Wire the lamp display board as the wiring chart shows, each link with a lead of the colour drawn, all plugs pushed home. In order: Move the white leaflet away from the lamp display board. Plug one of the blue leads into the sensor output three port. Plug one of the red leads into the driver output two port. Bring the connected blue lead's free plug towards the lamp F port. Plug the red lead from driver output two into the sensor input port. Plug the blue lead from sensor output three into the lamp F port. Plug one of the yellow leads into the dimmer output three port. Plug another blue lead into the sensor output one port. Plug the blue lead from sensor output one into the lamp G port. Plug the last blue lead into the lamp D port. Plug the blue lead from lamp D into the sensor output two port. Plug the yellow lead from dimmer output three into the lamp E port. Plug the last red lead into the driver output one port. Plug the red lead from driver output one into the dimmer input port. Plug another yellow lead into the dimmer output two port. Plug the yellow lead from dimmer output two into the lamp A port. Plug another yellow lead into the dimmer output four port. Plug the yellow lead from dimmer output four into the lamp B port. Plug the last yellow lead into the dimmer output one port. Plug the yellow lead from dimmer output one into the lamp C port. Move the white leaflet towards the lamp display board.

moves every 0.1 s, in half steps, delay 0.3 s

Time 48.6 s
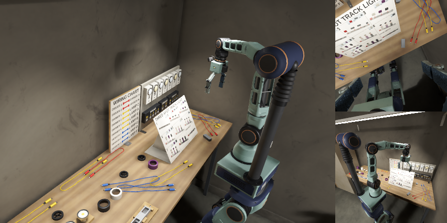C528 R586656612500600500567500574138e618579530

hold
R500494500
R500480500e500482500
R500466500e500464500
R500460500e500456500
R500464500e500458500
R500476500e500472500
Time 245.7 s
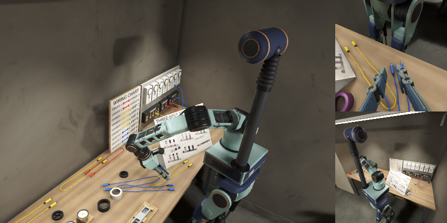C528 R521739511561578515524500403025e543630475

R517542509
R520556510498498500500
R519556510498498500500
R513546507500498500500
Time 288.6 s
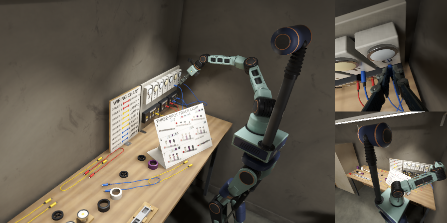C528 R549697738451582529550500586010e649629663

hold
hold
R489498504
R493500503503498505514
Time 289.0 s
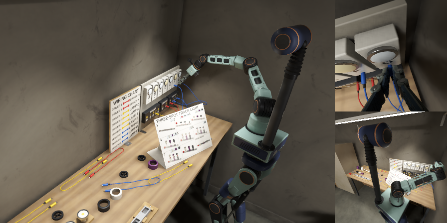C528 R548697739451582529550500586010e649629663

R496500501
hold
hold
R502496500
R511482494
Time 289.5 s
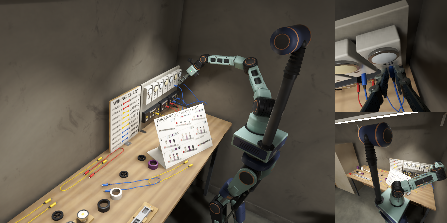C528 R547697739449581529550500587022e650629663

R523464486e530476491
R534452480498500498500e533470488
R535454476495498493500e523470486
R534466472491494482500
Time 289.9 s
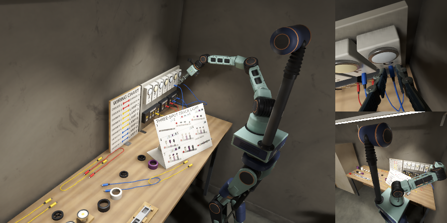C528 R549695738449581529550500587025e654626662

R534480470487490471500
R533488464482488464500
R536492458481486460500
R547488448481482460500
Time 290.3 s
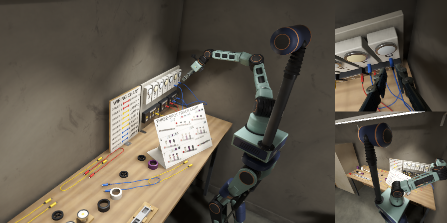C528 R556687733453584526548499588025e657622660

R555484435483478462500
R567482425490476476500e532466484
R575480419498472491500e586454478
R573480424499472506500
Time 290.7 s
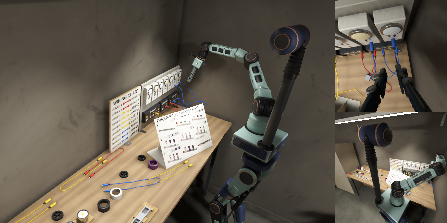C528 R566684722479597509537499593025e646618657

R557482434500476512500
R542488449500482512500
R529492463500488512500
R516496481
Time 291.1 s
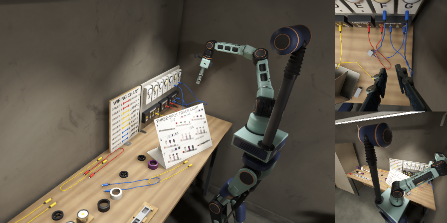C528 R581680706481598504518499598025e667608650

R505498493498496502500
hold
hold
hold
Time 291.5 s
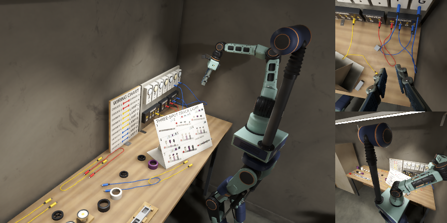C528 R586678699474597504511499599025e675606647

B501504500
B503510500
B504517500
B506523500
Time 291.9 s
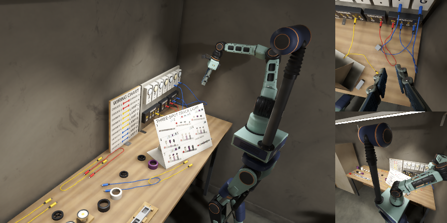C528 R586678699475597503510500600025e675606647

B507528500
B508531500
B509533500
B510534500
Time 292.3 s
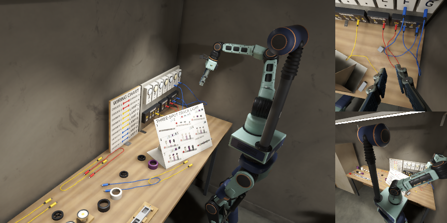C528 R580678695475597503510500600025e670606643

B509533500
B508531500
B507527500
B506522500
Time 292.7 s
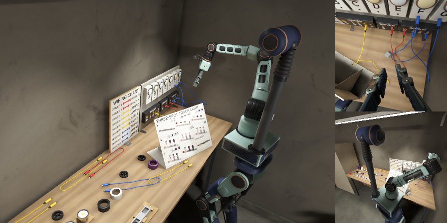C528 R566678686475597503510500600025e654606633

B504516500
B503510500
hold
hold
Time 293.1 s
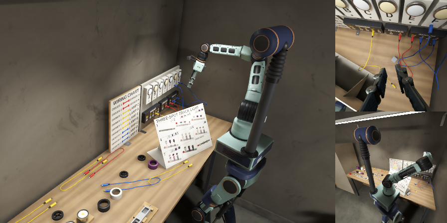C528 R557678680475597503510500600025e647606628

hold
R500500500
hold
hold
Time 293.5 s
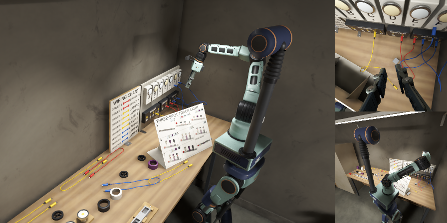C528 R555678679475597503510500600025e644606627

R486496477500498510500
R470492454502496523500
R458488431504496533500
R449488415503496539500e568506476
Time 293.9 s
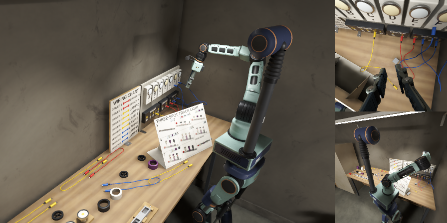C528 R554678678472596502509500600025e646606627

R439488401501494539500e559512481
R435488394500492535500e539506485
R433490392499492524500e509490485
R433494390499490514500e482476486
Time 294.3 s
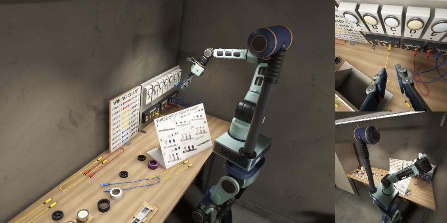C528 R545676663451587504507499600025e656605622

R432496387499490504500e456464487
R433498390498492498500e439456486
R433500390499492496500e428452480
R435502390499492496500e425456478
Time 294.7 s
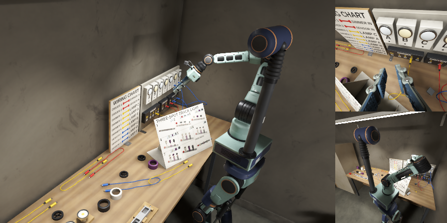C528 R531674640439579501501499600025e658603618

R437500392499492496500e423460475
R439500393499492496500e420462472
R437500390501492494500e415466467
R435500392501492494500e411472465
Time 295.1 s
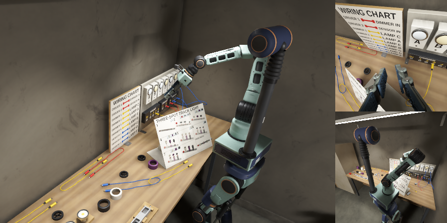C528 R514674613442581497494500600025e638590612

R435500392500492492500e407478462
R435500392500492488500e403486463
R437500390503492486500e399496464
R437498390503492486500
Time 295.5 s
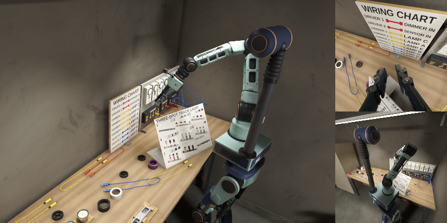C528 R500674590447584494489500599025e618583604

R435498390503492486500
R435500390503492486500
R436502388503490484500e388538470
R437504390503492486500e387548464
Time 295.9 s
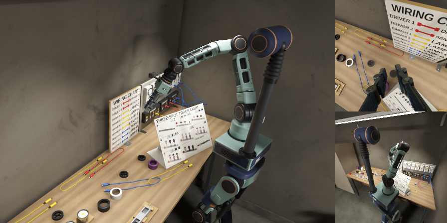C528 R488674570455589493484499599025e602583599

R437516392502492490500e393552453
R441534395501492494500e404554447
R448560409500494502500e423550455
R455584424496494509500
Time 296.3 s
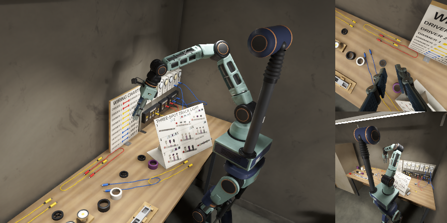C528 R474675547467594493478500598025e577591592

R465600440495496515500
R471608450495496517500
R473614452492496519500
R472614454492496519500e464538473
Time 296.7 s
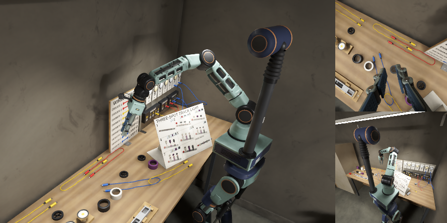C528 R462693527465593491474500596025e557605580

R474614454494496519500e462542462
R476610455494496519500
R479596459493496517500
R482584466493498513500
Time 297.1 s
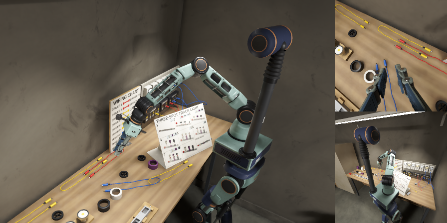C528 R456714518455588487471500596025e550611575

R486566475496498511500
R489544482497498507500
R496522491
R500506500500500502500
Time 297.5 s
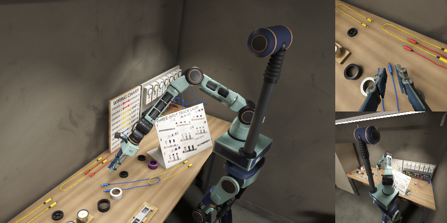C528 R451735510446583483469500595025e543620563

R502500500
hold
R500504500
R494522497
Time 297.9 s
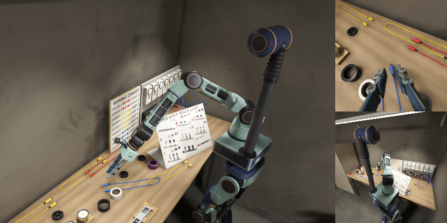C528 R450739508444581482469500595025e542623557

R487542493
R483554493
R485554493
R489544496
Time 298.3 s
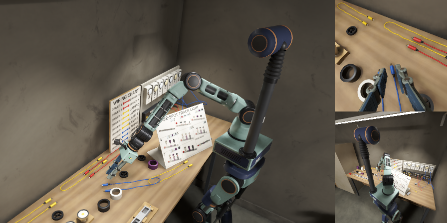C528 R449742508444581482469500595025e541624556

R492532499e489532502
R496520497e493522505
R498514500e498512502
Re498506498
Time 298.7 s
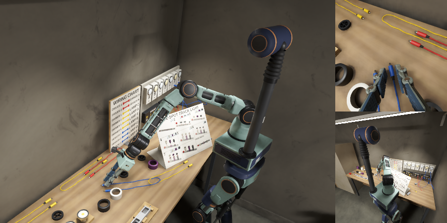C528 R446753506444581482469500595025e538634554

hold
hold
R502506500500500500490
R502506500500500500490
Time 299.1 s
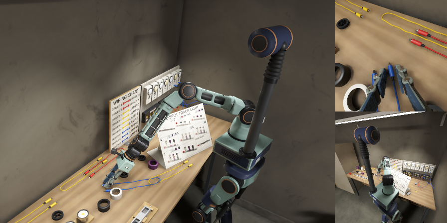C528 R446755506444581482469500595025e537637554

R500506500500500498490
R500504502500500498485
hold
hold
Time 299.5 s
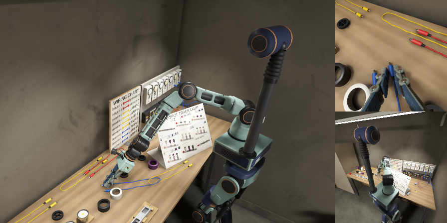C528 R446755506444581482469500595013e537637554

hold
hold
R502504500
hold
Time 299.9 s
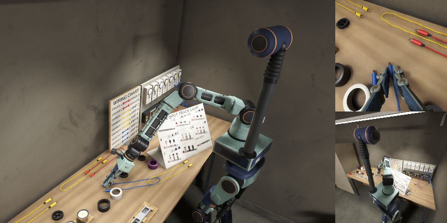C528 R446755506444581482469500595011e537637554

hold
R502494500
R502484500
R502472502500502500500
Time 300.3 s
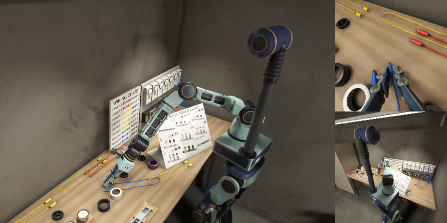C528 R446755506444581482469500595011e537637554

R505466505500504498500
R507456505501506496500
R511452506501508496500
R512444510501510496500
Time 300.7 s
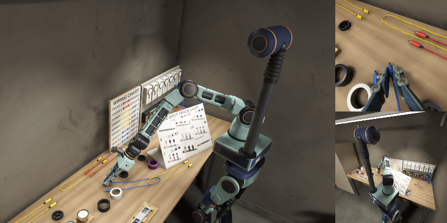C528 R446751507444581482470500595011e538634554

R514436511499510494500
R516426513501512494500
R517420517501516494500
R521412516501518496500
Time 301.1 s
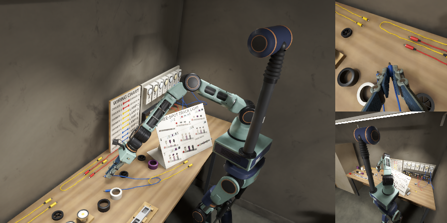C528 R449737508446583486477501597011e542623558

R521404518503518496500e538440515
R523394521502520498500e544438513
R524386523502522500500e551434508
R526384523502524502500e555436500
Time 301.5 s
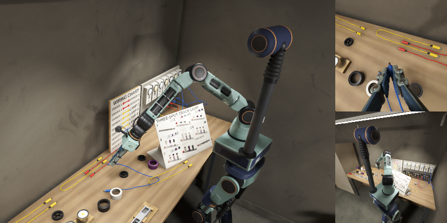C528 R454718512447584494489501599011e549610560

R528382524503526505500e558436497
R528384526505526507500e560442493
R526384525504524509500
R524384523504524509500
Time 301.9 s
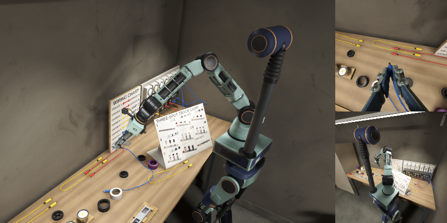C528 R460694517445583504506499600011e561596561

R524384523504522511500
R523388521504520513500
R521388520503520515500
R517392517503518515500
